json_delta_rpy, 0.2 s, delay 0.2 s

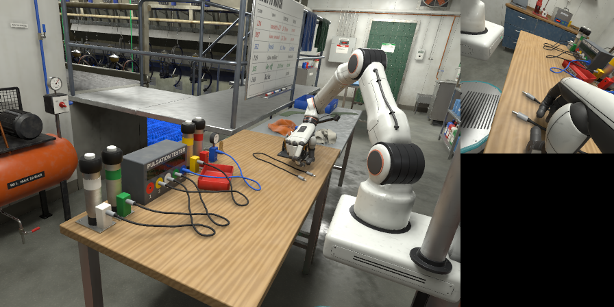R 369 -354 26, -22 8 -97, 36 93 0, 9, tips 24 45 154, 25 89 156, 9 62 105, -14 57 94, -31 55 85. Base. Camera 132 935 531, 40 -85 -35, -89 -45 8

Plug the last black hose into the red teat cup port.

{"arm": {"position": {"x": -3.2, "y": 3.3, "z": -1.1}, "rotation": {"roll": 0.1, "pitch": 0.1, "yaw": -1.0}}}
